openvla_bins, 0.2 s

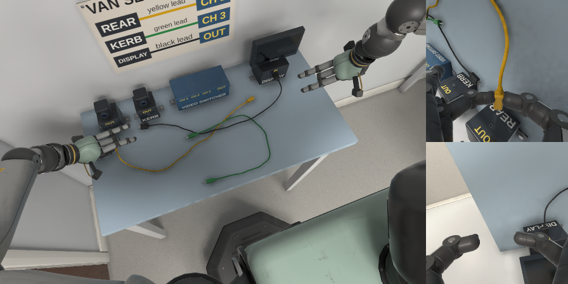R 378 -195 810, -1 16 99, -99 13 -3, 41, tips 0 -30 128, 23 100 131, 0 28 131, -23 102 130. L -321 13 861, 54 -14 83, -67 53 52, 6, tips 0 15 128, 23 -76 146, 0 -9 130, -23 -85 143. Base. Camera 824, -3 -41 -91

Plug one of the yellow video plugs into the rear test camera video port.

128 128 128 128 128 128 82 128 128 128 128 128 128 128 128 128 128 128 128 125 112 133 128 129 129 0 128 128 128 128 127 127 128 128 128 128 128 128 128 128 128
